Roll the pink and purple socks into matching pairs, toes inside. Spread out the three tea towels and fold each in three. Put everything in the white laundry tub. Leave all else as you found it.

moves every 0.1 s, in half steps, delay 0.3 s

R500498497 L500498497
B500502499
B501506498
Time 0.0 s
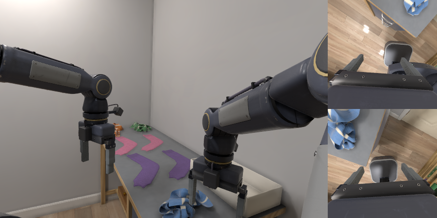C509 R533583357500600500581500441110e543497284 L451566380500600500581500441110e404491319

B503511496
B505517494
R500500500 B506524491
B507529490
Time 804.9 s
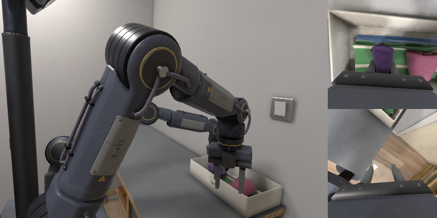C509 R548578375508600504591495460052e489494322 L571608463524596511544500410028e481536444

hold
L497504500
L498510503499500502500
L496512505
L495512506500500503500
L494512505
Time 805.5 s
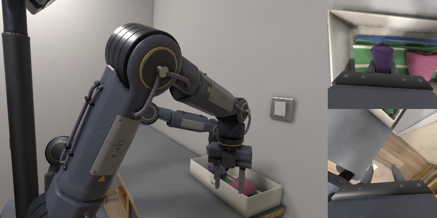C509 R548578375508600504591495460052e489494322 L571609463523597511544500410028e481537444

L495512504499498502500
L496506502
L497500500500500500500
hold
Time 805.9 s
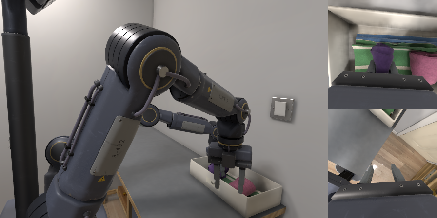C509 R548578375508600504591495460052e489494322 L570612464522597511544500410028e482539444

L498498499
hold
L497498500500500500540
L497498500500500500540
L497498500500500500540
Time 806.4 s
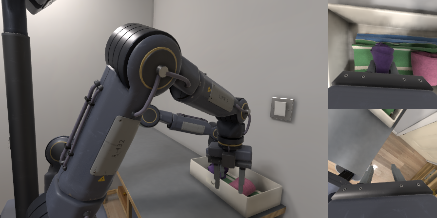C509 R548578375508600504591495460052e489494322 L570612464521597511545500411028e482539444

L498498499500500500540
L498498499500500500540
L498498499500500500540
L497498500500500500540
L497498500500500500538
hold
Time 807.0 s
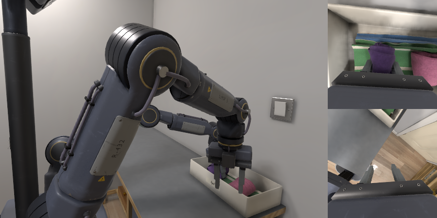C509 R548578375508600504591495460052e489494322 L570612464521597511545500411059e482539444

hold
hold
hold
hold
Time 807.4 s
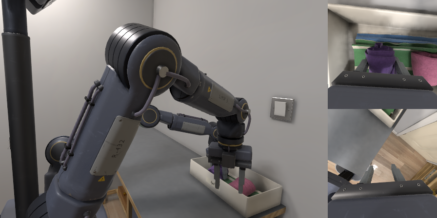C509 R548578375508600504591495460052e489494322 L570612464521597511545500411082e482539444

hold
hold
hold
hold
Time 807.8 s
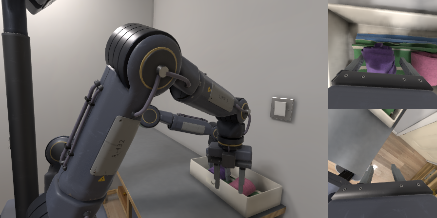C509 R548578375508600504591495460052e489494322 L570612464521597511545500411104e482540444

hold
hold
L496498499
hold
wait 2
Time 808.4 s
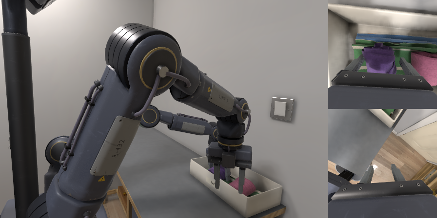C509 R548578375508600504591495460052e489494322 L570612464521597511545500411104e482539444

hold
L497488500
L496474499500500497500
L492456497501500496500
L488446496
L488440496501500498500
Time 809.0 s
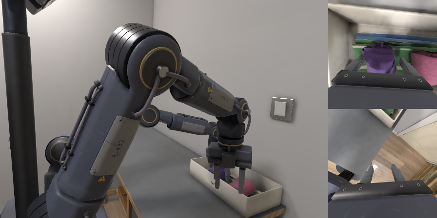C509 R548578375507600504591495460052e489494322 L570611464521597511545500411104e481537444

L487440493
L484438491
L481442492
L481442492
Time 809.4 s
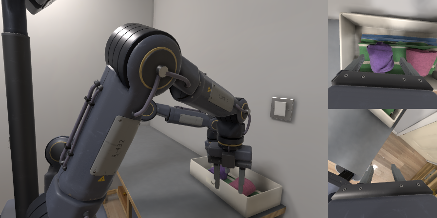C509 R548578375507600504591495460052e489494322 L568599464523597512545500411104e477529444

L483444490
L484456491
L487472493
L491486496
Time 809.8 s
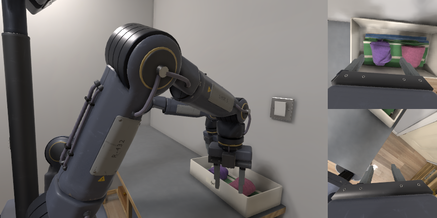C509 R548578375507600504591495460052e489494322 L565586462523597512545500411104e473523443

hold
L498498499
hold
L497498500
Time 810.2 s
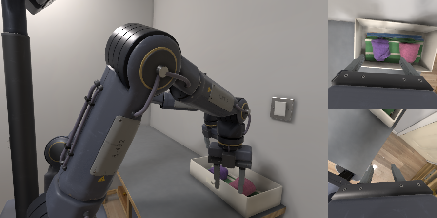C509 R548578375508600504591495460052e489494322 L563581460523597512545500411104e471520442

L484496501
L470494501499500502500
L449490503498500503500
L432488502496500505500
L418486505496500505500
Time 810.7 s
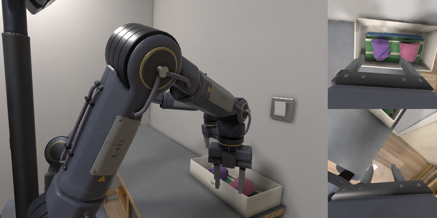C509 R548578375508600504591495460052e489494322 L560581461523597511545500411104e469517443

L413488504498500506500
L408486505497500508500
L409486503497500508500
L410486504497500508500
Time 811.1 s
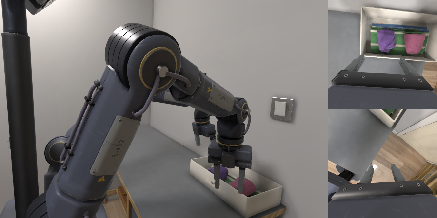C509 R548578375507600504591495460052e489494322 L546579461520598509545499410104e456506445

L409486503497500508500
L409486503497500508500
L410486504495500506500
L419486503495500506500
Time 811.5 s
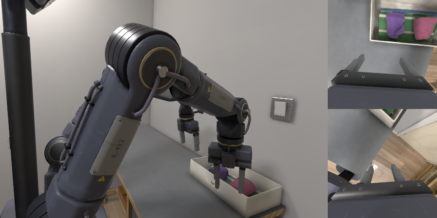C509 R548578375507600504591495460052e489494322 L527576462515599507544500410104e440498447

L426488503497500508500
L444492502
L462494502498500503500
L480496500
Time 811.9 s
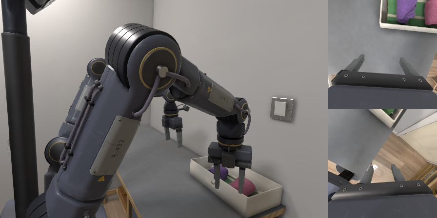C509 R548578375507600504591495460052e489494322 L507573463510599505544500410104e426493448

hold
hold
hold
L498498499
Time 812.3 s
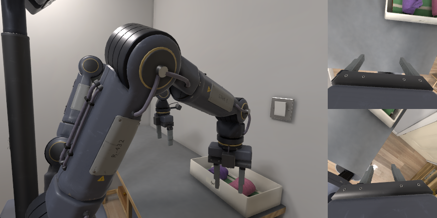C509 R548578375508600504591495460052e489494322 L501572464509600503544499410104e422493448

hold
hold
hold
hold
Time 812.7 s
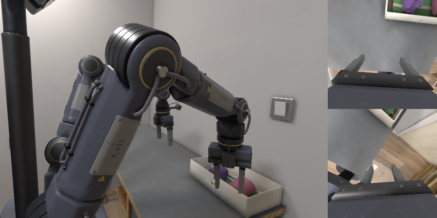C509 R548578375508600504591495460052e489494322 L501572464508600503544499410104e422493448

hold
hold
hold
hold
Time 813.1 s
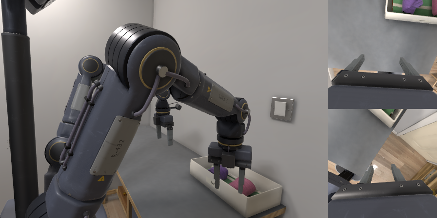C509 R548578375508600504591495460052e489494322 L501572464508600503544499410104e422493448

done
